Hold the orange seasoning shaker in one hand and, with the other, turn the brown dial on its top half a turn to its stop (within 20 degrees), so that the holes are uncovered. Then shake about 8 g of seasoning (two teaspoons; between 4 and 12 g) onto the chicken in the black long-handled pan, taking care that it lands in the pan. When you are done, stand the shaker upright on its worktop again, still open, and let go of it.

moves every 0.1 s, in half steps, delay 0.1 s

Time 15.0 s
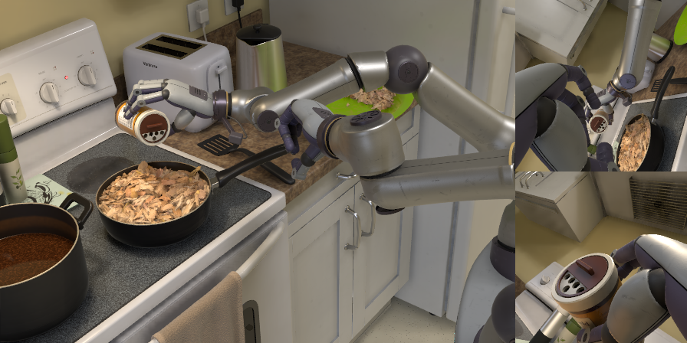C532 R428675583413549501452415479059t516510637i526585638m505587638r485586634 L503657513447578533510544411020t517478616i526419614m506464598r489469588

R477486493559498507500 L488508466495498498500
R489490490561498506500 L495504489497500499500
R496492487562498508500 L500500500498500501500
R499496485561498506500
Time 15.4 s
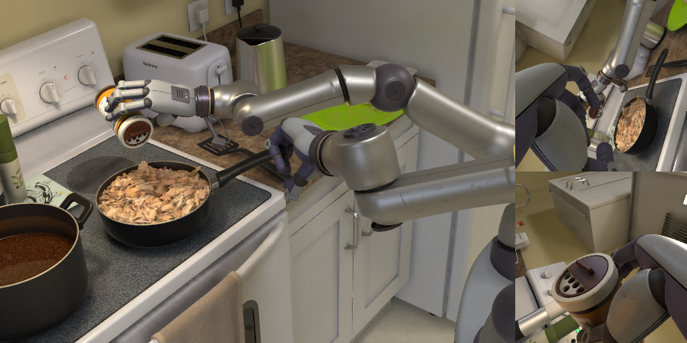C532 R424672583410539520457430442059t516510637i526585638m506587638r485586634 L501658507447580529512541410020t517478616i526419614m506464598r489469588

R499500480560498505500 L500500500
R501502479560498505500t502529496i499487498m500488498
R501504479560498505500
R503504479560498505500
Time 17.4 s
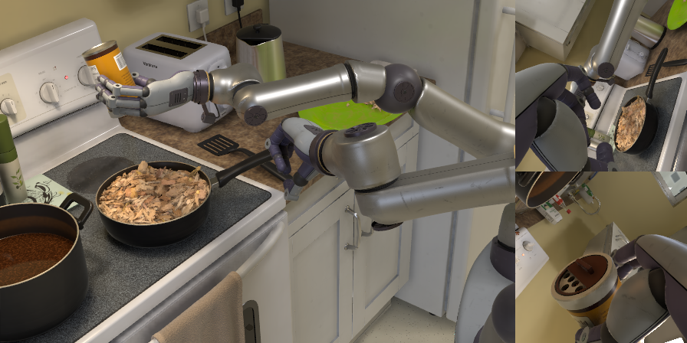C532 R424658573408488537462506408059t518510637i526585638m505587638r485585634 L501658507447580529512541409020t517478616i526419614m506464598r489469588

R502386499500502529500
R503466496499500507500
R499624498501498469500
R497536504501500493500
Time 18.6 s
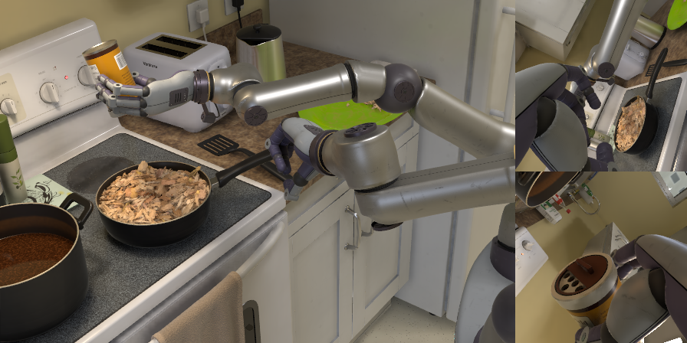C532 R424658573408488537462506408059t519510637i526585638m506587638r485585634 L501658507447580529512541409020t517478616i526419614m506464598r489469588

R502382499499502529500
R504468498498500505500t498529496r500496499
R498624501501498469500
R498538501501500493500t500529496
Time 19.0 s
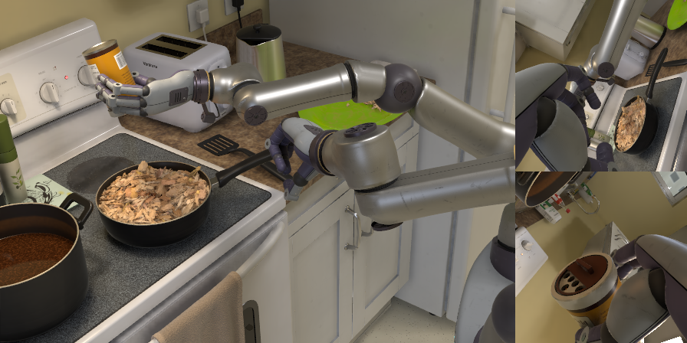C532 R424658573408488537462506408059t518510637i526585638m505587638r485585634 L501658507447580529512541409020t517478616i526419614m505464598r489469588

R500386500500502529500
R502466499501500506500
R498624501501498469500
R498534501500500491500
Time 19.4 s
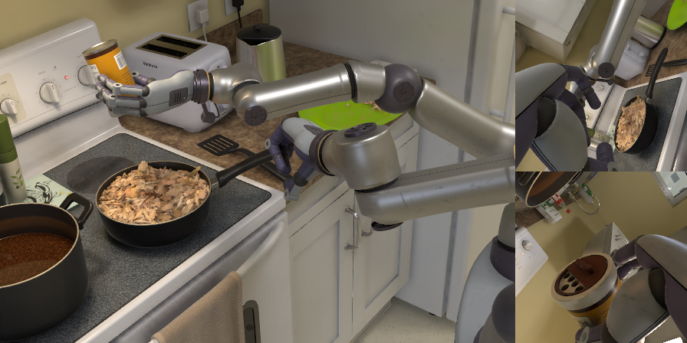C532 R424658573408487537462506408059t518510637i526585638m505587638r485585634 L501658507447580529512541409020t517478616i526419614m505464598r489469588

R502386499500502527500
R504468498499500507500
R498622501500498471500
R498536501501500493500
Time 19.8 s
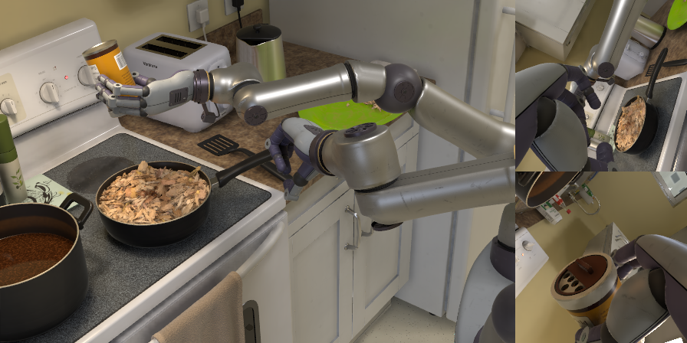C532 R424659573408488537462506408059t518510637i526585638m505587638r485585634 L501658507447580529512541409020t517478616i526419614m505464598r489469588

R502384499500502529500
R504466498500500504500
R498638501499498465500
R499642503499498465500
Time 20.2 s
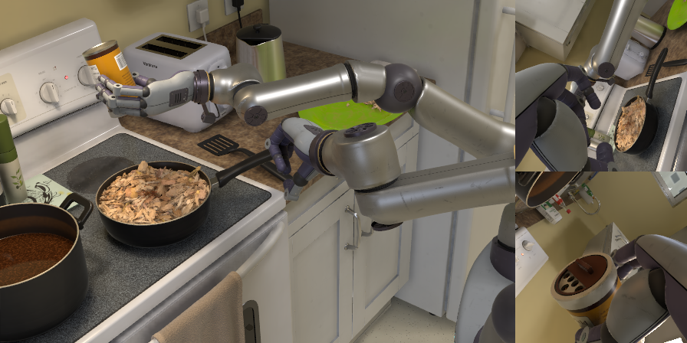C532 R424659573408488537462506408059t518510637i526585638m505587638r485585634 L501658507447580529512541409020t517478616i526419614m506464598r489469588

R500554500
R500506500501500497500
hold
hold
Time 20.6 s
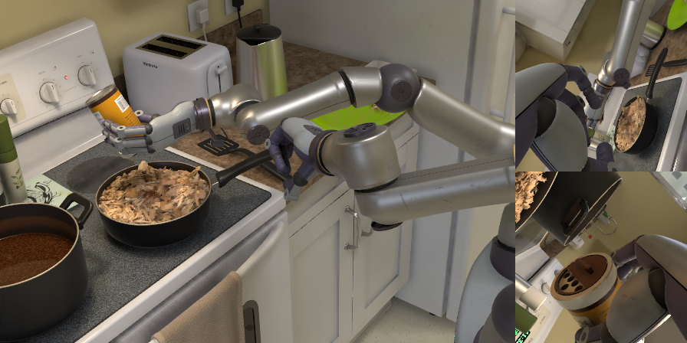C532 R424672573407497536463510408059t519510637i526585638m506587638r485585634 L501658507447580529512541409020t517478616i526419614m506464598r489469588

hold
hold
hold
hold
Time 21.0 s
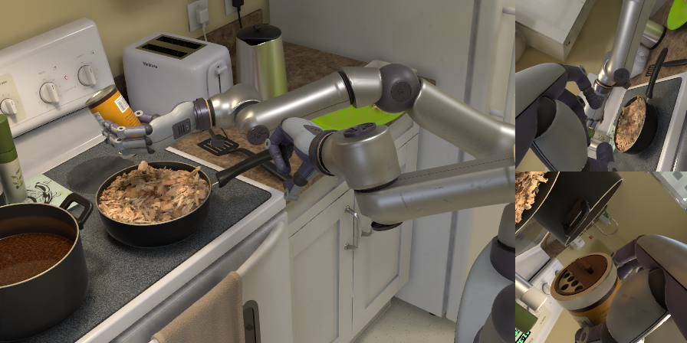C532 R424672573407497536463511408059t519510637i526585638m505587638r485585634 L501658507447580529512541409020t517478616i526419614m506464598r489469588

hold
hold
R501498506482502500500
R501496515464502499500
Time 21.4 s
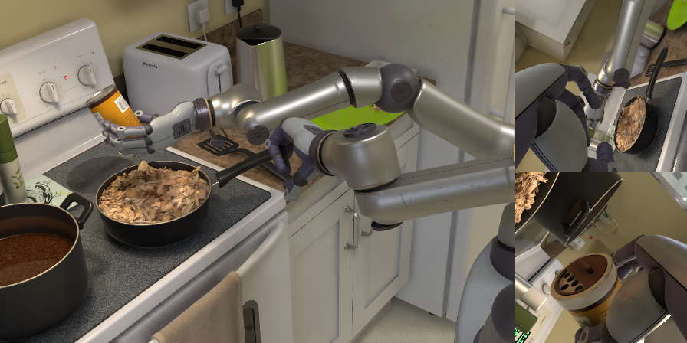C532 R424672573407498537463509407059t519510637i526585638m505587638r485585634 L501658507447580529512541409020t517478616i526419614m506464598r489469588

R502492523448504498500
R504490527436504500500
R505484524431504500500
R505484524431502500500
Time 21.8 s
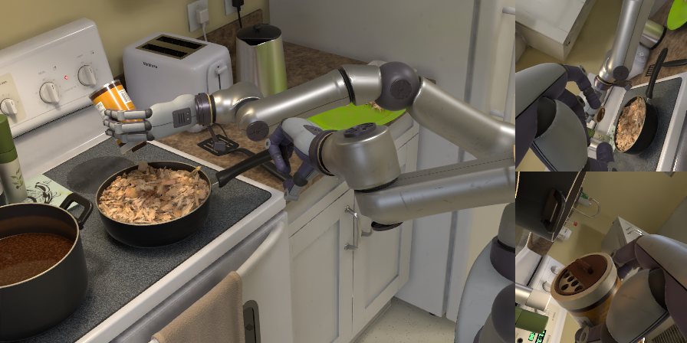C532 R425671578408515537460471413059t519510637i526585638m506587638r485585634 L501658507447580529512541409020t517478616i526419614m505464598r489469588

R507478523430500502500
R507480523431500504500
R507480519433500503500
R508484516432498502500
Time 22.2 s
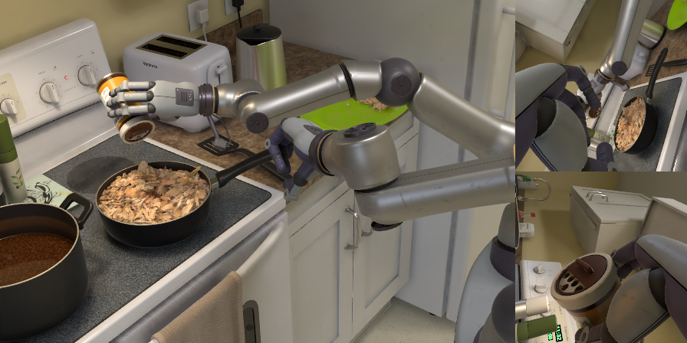C532 R426667582408531525460431439059t519510637i526585638m505587638r485585634 L501658507447580529512541409020t517478616i526419614m506464598r489469588

R510488517430498502500
R510494517432500502500
R515500522432502502500
R521504530431504500500
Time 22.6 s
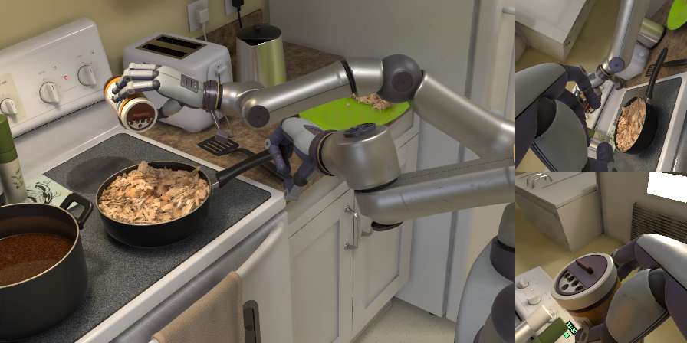C532 R428665585408538506461410482059t519510637i526585638m505587638r485585634 L501658507447580529512541409020t517478616i526419614m506464598r489469588

R527508538432506497500
R538510546431508495500
R551516560433512494500
R562520574437516493500
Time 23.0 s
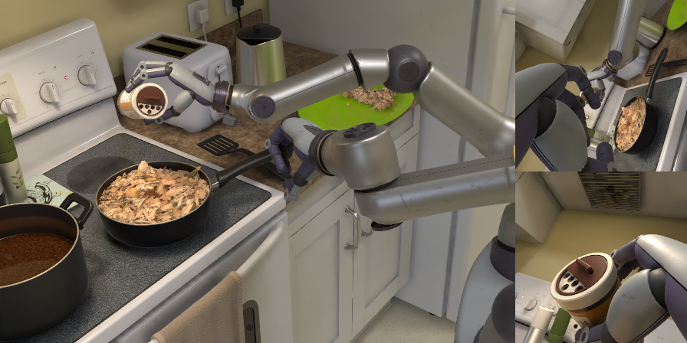C532 R435667594409540490459414531059t519510637i526585638m506587638r485585634 L501658507447580529512541409020t517478616i526419614m506464598r489469588

R573524587438520492500
R579526595441524493500
R580526597444526494500
R580528597448528494500
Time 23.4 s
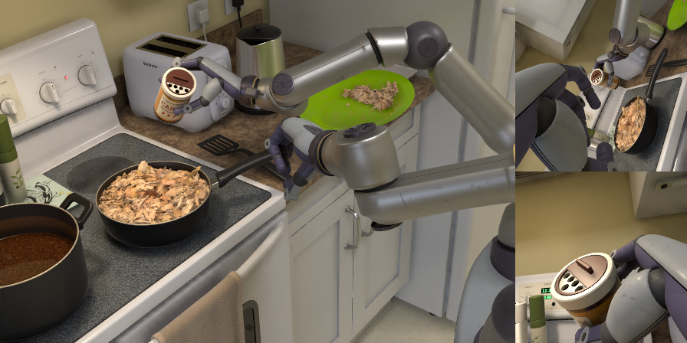C532 R451672613409538487465441572059t518510637i526585638m506587638r485585634 L501658507447580529512541409020t517478616i526419614m506464598r489469588

R581530594452530496500
R582532596453532498500
R578536593455536495500
R576542590457540489500
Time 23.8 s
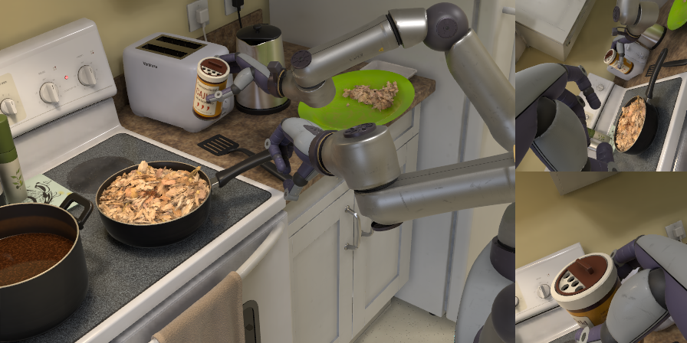C532 R468679635407536495484473595059t518510637i526585638m505587638r485585634 L501658507447580529512541409020t517478616i526419614m505464598r489469588

R575550586465536483500
R568556583475526481500
R559574576485516483500
R546590564494508487500
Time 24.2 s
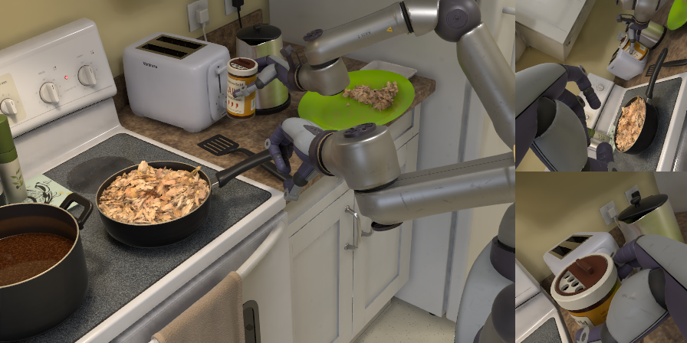C532 R484690654412546507506497600059t518510637i526585638m505587638r485585634 L501658507447580529512541409020t517478616i526419614m505464598r489469588

R528592540498502492500
R512576516
R504554505
R501528502
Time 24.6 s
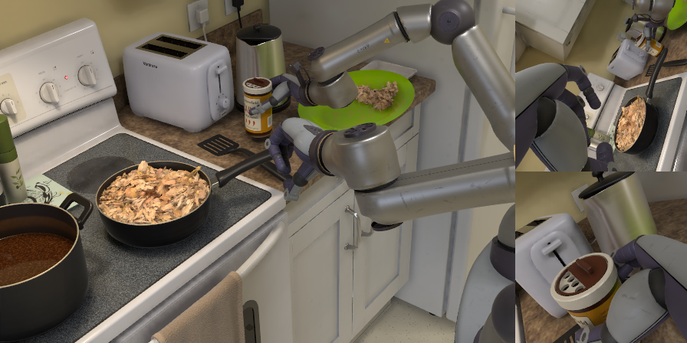C532 R489709661414550507507499600059t518510637i526585638m505587638r485585634 L501658507447580529512541409020t517478616i526419614m505464598r489469588

R500512500
hold
hold
hold
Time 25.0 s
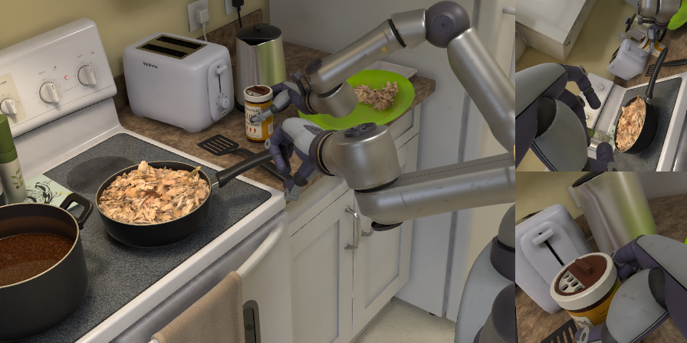C532 R490711661414550508508498600059t518510637i526585638m506587638r485585634 L501658507447580529512541409020t517478616i526419614m506464598r489469588

hold
hold
R500502500t500518499i499492499m500493499r500498500
R500500500t500503500i500499500m500499500r500499500
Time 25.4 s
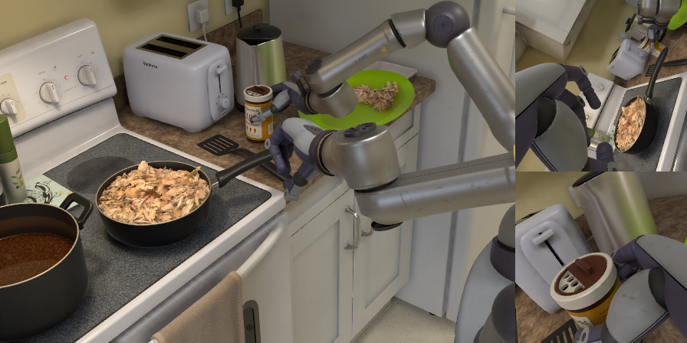C532 R490711661414550508508498600059t518510637i526585638m506587638r485585634 L501658507447580529512541409020t517478616i526419614m505464598r489469588

Rt500499500i500501500m500501500r500501500
Rt500499500i500502500m500502500r500502500
Rt500499500i500502500m500502500r500503500
R500498500t500498500i500503500m500503500r500503500
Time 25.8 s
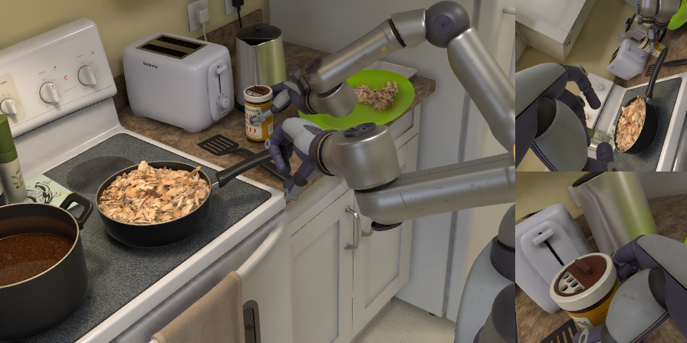C532 R490711661414550508508498600064t519507637i526587638m505589639r485587634 L501658507447580529512541409020t517478616i526419614m505464598r489469588

R504494500t499494499i501509500m500509499r499510500
R513490498t499490499i501514500m500513499r499515500
R525486497t499487500i502516500m500516499r498517500
R539478494t499486499i502518500m500517500r498517500
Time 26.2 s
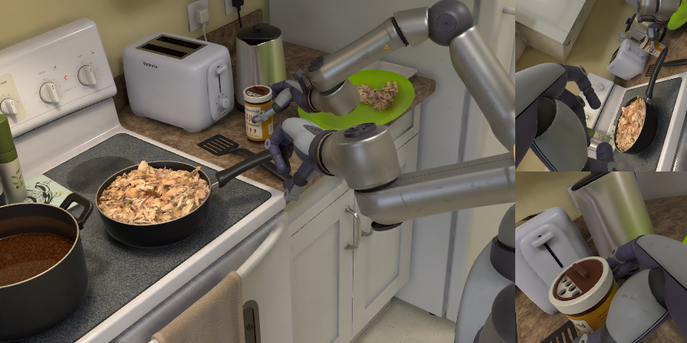C532 R492709661414550508508498600088t517497637i527601638m506602638r484602634 L501658507447580529512541409020t517478616i526419614m506464598r489469588

R555466494m500514500r499510500
R568454494m500508500r499508500
R577444494i500503499
R581438492r500503500
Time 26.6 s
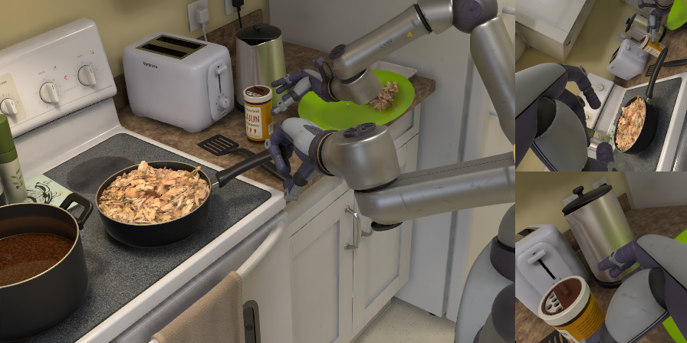C532 R506699660414550508508498600106t517488635i528614638m506616638r482615634 L501658507447580529512541409020t517478616i526419614m505464598r489469588

R572438492
R555446494
R530468497
R511488499
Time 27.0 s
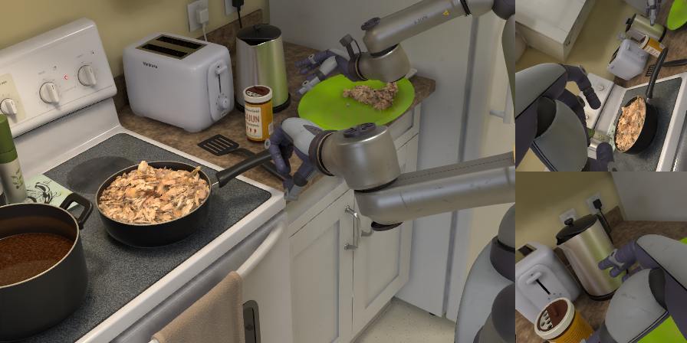C532 R519688659414550508508498600106t517488635i528615637m506616638r482616634 L501658507447580529512541409020t517478616i526419614m505464598r489469588

hold
hold
hold
hold
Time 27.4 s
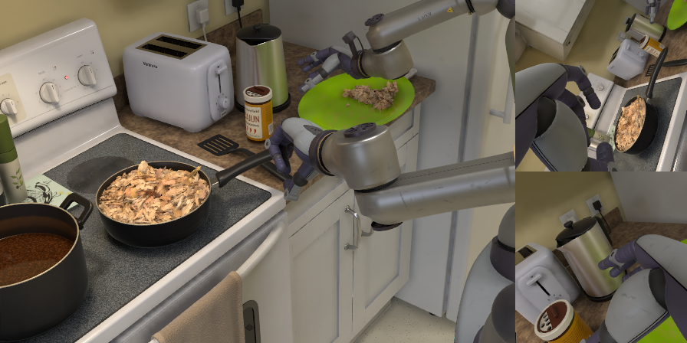C532 R519688659414550508508498600106t517488635i528615637m506616638r482616634 L501658507447580529512541409020t517478616i526419614m505464598r489469588

hold
hold
hold
hold
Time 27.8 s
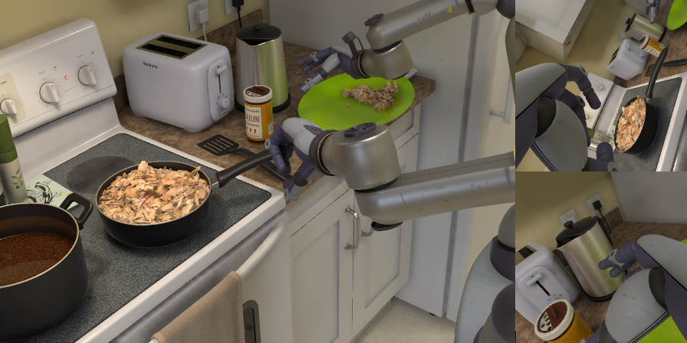C532 R519688659414550508508498600106t517488635i528615637m506616638r482616634 L501658507447580529512541409020t517478616i526419614m506464598r489469588

done
